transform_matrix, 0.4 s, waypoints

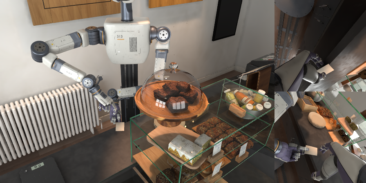R 359 -135 119, -3 -6 -100, 37 93 -7, 78, tips 15 0 125, 24 93 125, 7 93 126, -10 40 66, -21 39 59. L 328 -68 0, 99 16 0, 0 0 100, 25, tips 15 -27 125, 23 -67 125, 6 -67 125, -10 -40 66, -21 -39 60. Base. Camera 1494 40 929, -86 1 -51, 2 100 -1
right matrix: -0.929 0.369 -0.027 0.359 0.370 0.927 -0.063 -0.135 0.002 -0.068 -0.998 0.119; gripper: 0.078; thumb: 0.015 0.000 0.125; index: 0.024 0.093 0.125; middle: 0.007 0.093 0.126; ring: -0.010 0.040 0.066; little: -0.021 0.039 0.059
left matrix: -0.161 0.001 0.987 0.328 0.987 -0.001 0.161 -0.068 0.001 1.000 0.000 0.000; gripper: 0.025; thumb: 0.015 -0.027 0.125; index: 0.023 -0.067 0.125; middle: 0.006 -0.067 0.125; ring: -0.010 -0.040 0.066; little: -0.021 -0.039 0.060
base: 0.000 0.000 0.000

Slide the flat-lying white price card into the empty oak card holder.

right matrix: -0.929 0.368 -0.027 0.359 0.369 0.927 -0.063 -0.135 0.002 -0.068 -0.998 0.119; index: 0.023 0.093 0.125
left matrix: -0.161 0.001 0.987 0.330 0.987 -0.001 0.161 -0.068 0.001 1.000 -0.001 -0.001; thumb: 0.015 -0.027 0.124
